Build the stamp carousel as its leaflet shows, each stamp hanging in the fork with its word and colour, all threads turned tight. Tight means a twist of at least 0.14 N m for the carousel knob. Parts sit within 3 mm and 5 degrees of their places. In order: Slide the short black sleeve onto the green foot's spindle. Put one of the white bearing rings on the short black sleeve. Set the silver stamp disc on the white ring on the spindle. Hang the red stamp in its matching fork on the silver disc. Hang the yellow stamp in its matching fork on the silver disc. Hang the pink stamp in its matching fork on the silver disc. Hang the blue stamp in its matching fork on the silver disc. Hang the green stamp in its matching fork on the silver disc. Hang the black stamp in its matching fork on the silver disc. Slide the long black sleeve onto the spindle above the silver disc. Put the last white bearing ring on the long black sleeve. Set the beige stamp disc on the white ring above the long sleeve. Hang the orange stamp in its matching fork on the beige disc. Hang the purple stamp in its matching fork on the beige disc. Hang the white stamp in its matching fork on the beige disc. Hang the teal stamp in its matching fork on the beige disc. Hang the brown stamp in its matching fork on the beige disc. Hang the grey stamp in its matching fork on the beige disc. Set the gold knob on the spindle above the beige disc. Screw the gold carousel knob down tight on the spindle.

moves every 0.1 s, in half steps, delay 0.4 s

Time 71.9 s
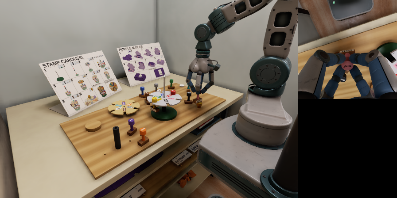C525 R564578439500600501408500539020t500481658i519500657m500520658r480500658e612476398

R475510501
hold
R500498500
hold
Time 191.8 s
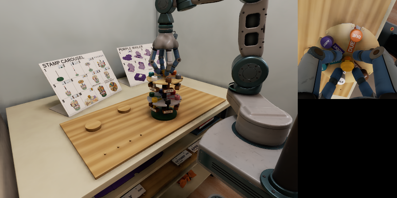C525 R522551435500600500522500402038t500471658i529500658m500529658r471500657e588477407

Rt500505500i495500500m500494500r505500500
Rt500505500i494500500m500494500r506500500
Rt500505500i495500500m500496500r506500500
R500500500500508500500t500500499i499500500m500499499r503500500
R500502500500546500500t500509495i487500493m500485492r513500493
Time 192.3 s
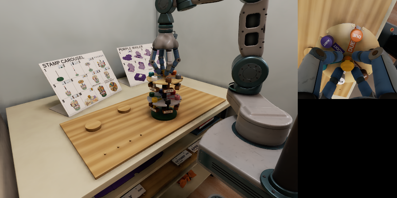C525 R522551435500600500523500403031t500475658i526500658m500525658r474500658e588477406

R500502500500588500500t500517490i474500485m500472484r525500485e502504506
R501500502500608500500t500523487i466500478m500465477r533500478
R503500501500612500500t500522488m500466478
R500500500500614500500
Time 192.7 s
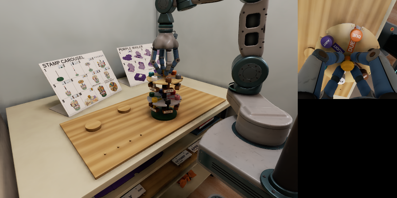C525 R522551435500600500521500402026t500477658i523500659m500523659r477500659e588477406

R500500500500614500500m500466479r532500480
R500500500500614500500
R500500500498612501500
R500500500500612500500
